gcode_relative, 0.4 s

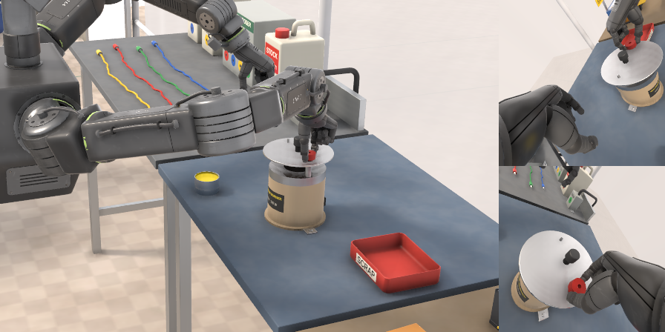R 582 -154 166, -1 -2 -100, 74 68 -2, 9, tips 18 25 104, 12 56 105, 5 38 53, -8 35 47, -18 34 43. L 563 79 218, 0 0 -100, -87 49 0, 25, tips 12 -13 104, 13 -66 105, 5 -36 63, -8 -34 55, -18 -33 50. Base. Camera -125 -1529 836, 35 84 -41, 93 -38 2

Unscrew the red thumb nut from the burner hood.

T1 G91 G1 X0.1 Y0.9 Z0.4 A-0.2 B-0.3 C28.3 S0.0
T1 M100 (thumb) -1.9 -0.2 -0.8
T1 M100 (ring) -0.9 0.8 0.2
T2 G91 G1 X-0.1 Y0.7 Z0.0 A0.0 B0.0 C0.0 S24.9
M100 (base) 0.1 0.1 0.0
